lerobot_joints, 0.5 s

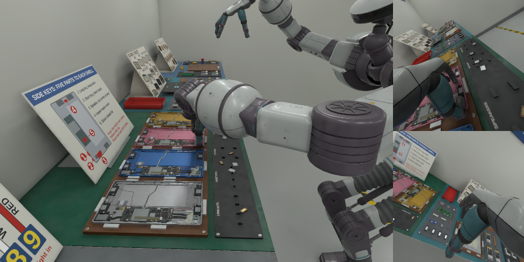R joints 141 74 -64 111 86 -95 35, 649 -419 359, 0 0 -100, 100 0 0, 119, tips 21 -14 152, 30 130 154, 6 130 155. L joints 122 44 -90 93 114 -56 -41, 774 78 8, -3 -7 -100, -15 99 -6, 27, tips 24 -25 133, 26 -88 136, 9 -55 81. Torso joints 272. Base. Camera 693 970 444, 9 -91 -41, -100 -10 -1
{"right_j1.pos": 140.5, "right_j2.pos": 74.4, "right_j3.pos": -64.4, "right_j4.pos": 111.2, "right_j5.pos": 85.6, "right_j6.pos": -95.3, "right_j7.pos": 35.2, "right_grip.pos": 100, "right_thumb_x.pos": 21.3, "right_thumb_y.pos": -13.6, "right_thumb_z.pos": 151.9, "right_index_x.pos": 29.9, "right_index_y.pos": 129.6, "right_index_z.pos": 153.6, "right_middle_x.pos": 5.7, "right_middle_y.pos": 130.3, "right_middle_z.pos": 154.5, "left_j1.pos": 122.2, "left_j2.pos": 44.1, "left_j3.pos": -89.5, "left_j4.pos": 92.9, "left_j5.pos": 114.0, "left_j6.pos": -56.0, "left_j7.pos": -41.0, "left_grip.pos": 22, "left_thumb_x.pos": 24.2, "left_thumb_y.pos": -24.6, "left_thumb_z.pos": 133.3, "left_index_x.pos": 25.8, "left_index_y.pos": -88.0, "left_index_z.pos": 136.1, "left_middle_x.pos": 8.7, "left_middle_y.pos": -55.2, "left_middle_z.pos": 81.1, "t1.pos": 272.2, "forward.pos": 0.0, "left.pos": 0.0, "turn_left.pos": 0.0}

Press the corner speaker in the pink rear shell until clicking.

{"right_j1.pos": 140.6, "right_j2.pos": 74.3, "right_j3.pos": -64.4, "right_j4.pos": 111.3, "right_j5.pos": 85.5, "right_j6.pos": -95.5, "right_j7.pos": 35.4, "right_grip.pos": 100, "right_thumb_x.pos": 21.2, "right_thumb_y.pos": -13.5, "right_thumb_z.pos": 151.9, "right_index_x.pos": 30.0, "right_index_y.pos": 129.5, "right_index_z.pos": 153.6, "right_middle_x.pos": 5.7, "right_middle_y.pos": 130.2, "right_middle_z.pos": 154.5, "left_j1.pos": 119.8, "left_j2.pos": 43.4, "left_j3.pos": -87.6, "left_j4.pos": 92.9, "left_j5.pos": 117.2, "left_j6.pos": -52.2, "left_j7.pos": -42.8, "left_grip.pos": 20, "left_thumb_x.pos": 24.2, "left_thumb_y.pos": -27.9, "left_thumb_z.pos": 133.3, "left_index_x.pos": 24.8, "left_index_y.pos": -89.0, "left_index_z.pos": 135.1, "left_middle_x.pos": 8.7, "left_middle_y.pos": -54.4, "left_middle_z.pos": 92.1, "t1.pos": 272.6, "forward.pos": -0.1, "left.pos": -0.1, "turn_left.pos": 0.0}
